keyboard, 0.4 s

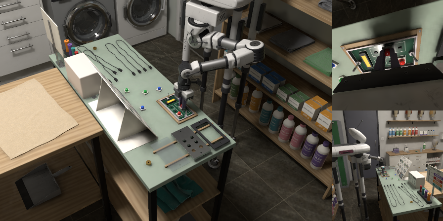R 105 1258 1419, -3 100 -1, 57 1 -82, 15. Base. Camera 1287, 1 68 74, 100 -2 0

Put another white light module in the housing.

> f1 x14
